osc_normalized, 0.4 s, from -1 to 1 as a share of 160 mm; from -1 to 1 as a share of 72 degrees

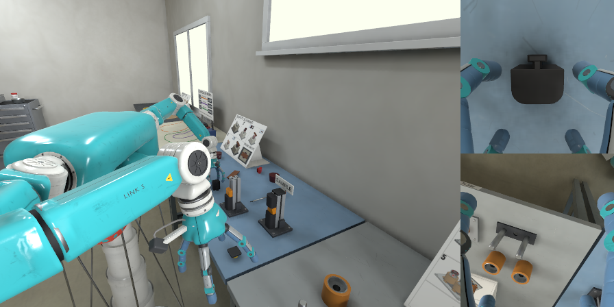R 420 -326 1088, 24 -3 -97, 0 100 -3, 126, tips 0 -73 123, 72 0 123, 0 72 123, -72 0 123. L 301 456 840, 12 -23 -97, -30 -94 18, 84, tips 0 49 124, 49 0 123, 0 -48 123, -49 0 123. Base. Camera 470 -660 1450, -7 93 -37, 100 7 0

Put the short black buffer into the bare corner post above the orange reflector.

[0.000, 0.000, 0.000, 0.000, 0.000, 0.000, -1.00, 0.000, 0.000, 0.000, 0.000, 0.000, 0.000, 0.000, 0.000, 0.000, 0.000, 0.000, 0.000, -0.001, 0.000, -0.022, 0.000, 0.000, 0.000, -0.33, 0.000, 0.000, 0.000, 0.000, 0.000, 0.000, 0.000, 0.000, 0.000, 0.000, 0.000, 0.000, 0.000, 0.000, 0.000]
